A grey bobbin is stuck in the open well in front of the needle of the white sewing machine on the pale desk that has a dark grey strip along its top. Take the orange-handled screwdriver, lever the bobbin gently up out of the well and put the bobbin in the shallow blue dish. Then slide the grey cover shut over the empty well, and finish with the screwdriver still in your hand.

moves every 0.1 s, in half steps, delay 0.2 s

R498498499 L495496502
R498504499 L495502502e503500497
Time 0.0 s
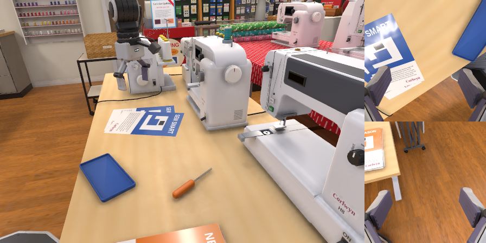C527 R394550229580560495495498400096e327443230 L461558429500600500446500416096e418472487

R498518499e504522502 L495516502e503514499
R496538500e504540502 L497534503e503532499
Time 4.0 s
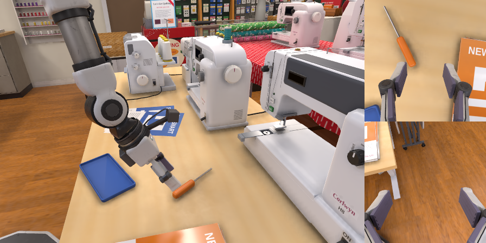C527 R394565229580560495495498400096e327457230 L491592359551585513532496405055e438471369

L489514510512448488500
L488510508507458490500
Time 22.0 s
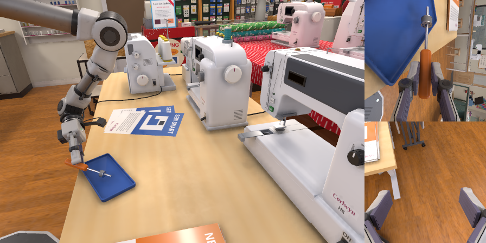C527 R394565229580560495495498400096e327457230 L418604393534544417504411455017e447518436

L501474492486482533500
L503472493486482533500
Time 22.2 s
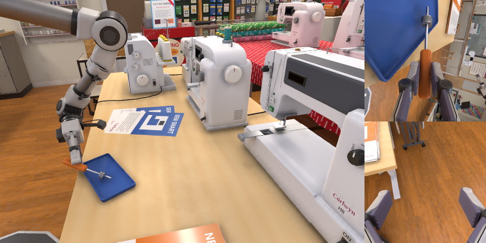C527 R394565229580560495495498400096e327457230 L418603392534544417518410460017e447518435

L503470493485482535500
L506470492485482535500
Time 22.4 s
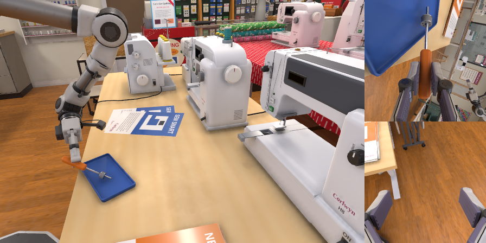C527 R394565229580560495495498400096e327457230 L419601391534544417530411466017e447516436

L508470492485482535500
L509470495485482535500
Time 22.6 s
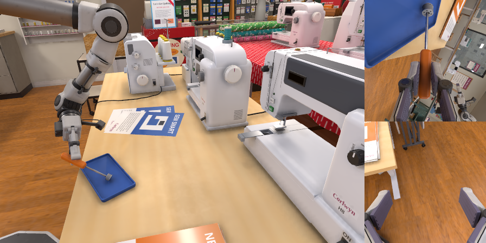C527 R394565229580560495495498400096e327457230 L419598391534544417542414472017e447513439

L508470497486484533500
L510472498487484529500
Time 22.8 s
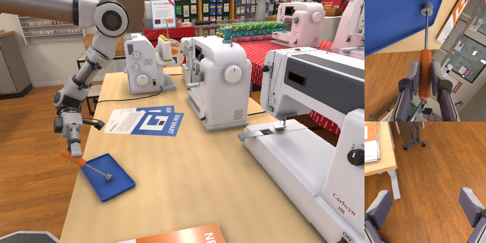C527 R394565229580560495495498400096e327457230 L420595390534544417554418479017e447510441

L507474499489486526500
L502476501491490520500
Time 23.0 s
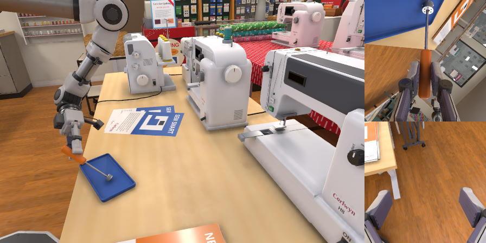C527 R394565229580560495495498400096e327457230 L421593389534544417564424486017e446506445

L495478502494494513500
L488476503
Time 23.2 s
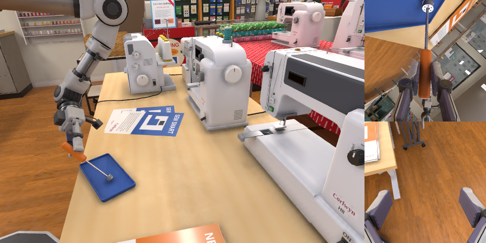C527 R394565229580560495495498400096e327457230 L422590389534544417570429492017e446503449

L486472503501500498500
L490466502503500493500
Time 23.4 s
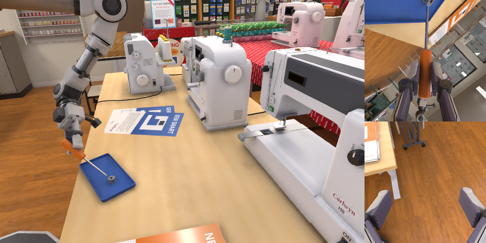C527 R394565229580560495495498400096e327457230 L421588389534544417573432494017e444501453

L515464505505498489500
L542466508507496490500
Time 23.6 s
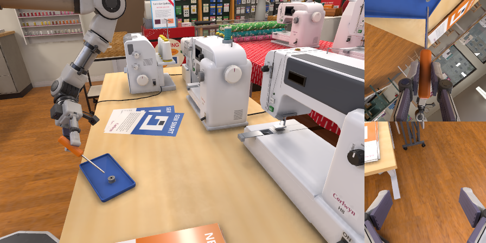C527 R394565229580560495495498400096e327457230 L420586390535544417572431494017e442499458

L572474510507494490500
L588480512507492488500
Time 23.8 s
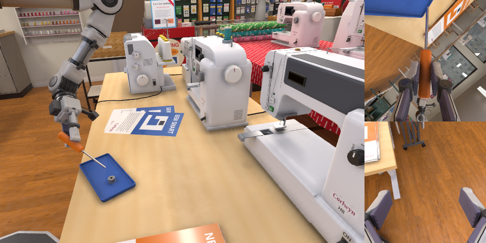C527 R394565229580560495495498400096e327457230 L422582390537545419570429493017e438497465

L603488514509492484500
L612492514511490485500
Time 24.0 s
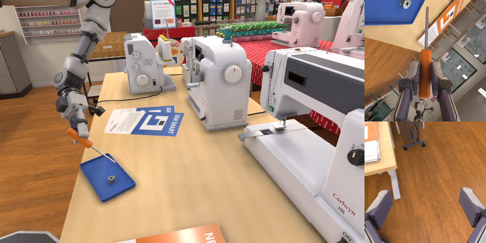C527 R394565229580559495495498400096e327457230 L430580391540545420568427492017e431494475

L620496515511488485500
L620500515511488485500
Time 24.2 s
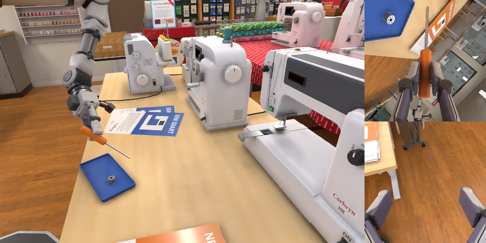C527 R394565229580559495495498400096e327457230 L440579392544546423564424492017e425493481

L620504515512488483500
L616506514512488483500
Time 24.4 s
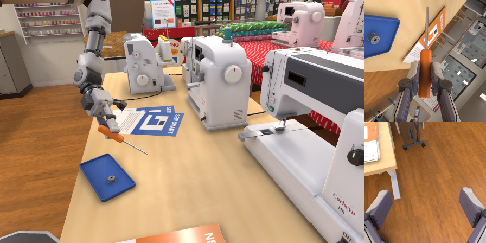C527 R394565229580560495495498400096e327457230 L452579393549546426562422491017e427490479

L618506514512488483500
L618508514514488484500
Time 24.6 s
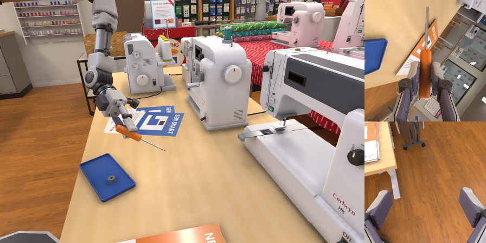C527 R395565229580560495495498400096e327457230 L463580395553546429558419490017e432486473

L617510512514488484500
L615512511511488485500
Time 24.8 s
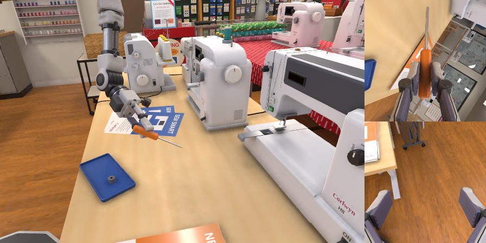C527 R394565229580560495495498400096e327457230 L475581396558546433554417489017e438484464

L613512510511490485500
L608512512511490485500
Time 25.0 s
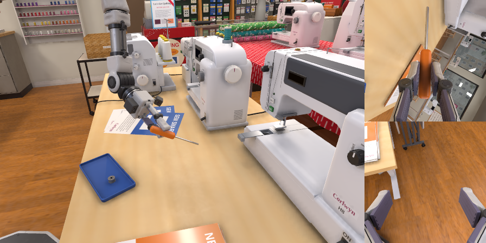C527 R394565229580560495495498400096e327457230 L486582397562546437550415488017e442482456

L590510509510492487500
L571508507507492490500
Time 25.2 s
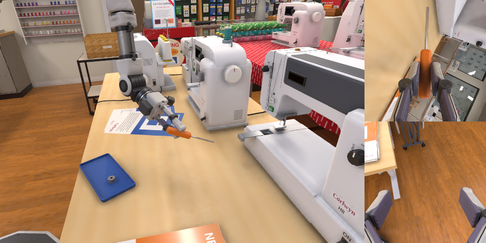C527 R394565229580560495495498400096e327457230 L497584399566545440547413486017e446483448

L540504502
L516500498
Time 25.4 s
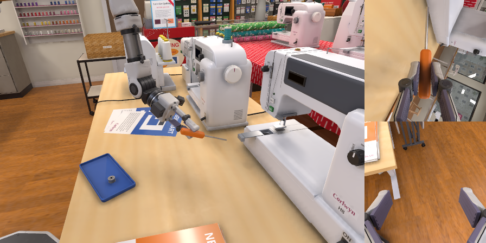C527 R394565229580560495495498400096e327457230 L506585400569544443544411485017e448484442

L499498497
hold
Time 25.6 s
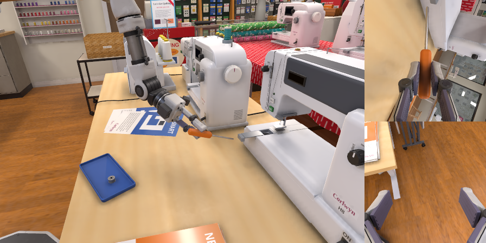C527 R394565229580560495495498400096e327457230 L510586400571544445543411485017e449486439

hold
hold
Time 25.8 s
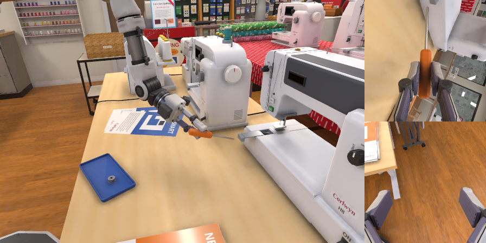C527 R394565229580560495495498400096e327457230 L510585400571544445543411485017e449486438

hold
L496498498
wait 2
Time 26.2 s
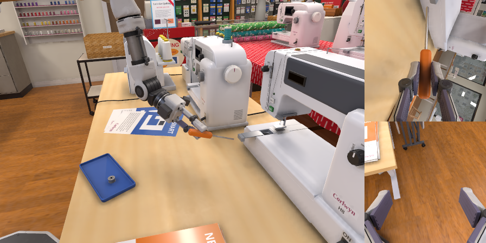C527 R394565229580560495495498400096e327457230 L509586400571544445543411485017e449486438

hold
L505498502
L514498504
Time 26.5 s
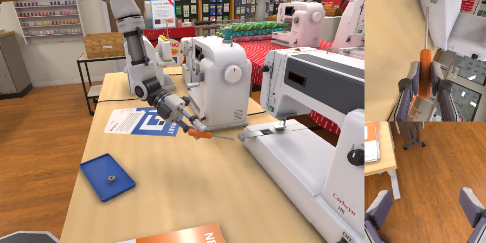C527 R394565229580560495495498400096e327457230 L509586400571544445543411485017e450486438

L517498505
L517498505
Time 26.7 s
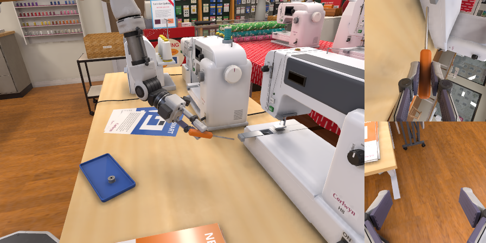C527 R394565229580560495495498400096e327457230 L510586400571544445543411485017e450486438

L517498505
L518496504
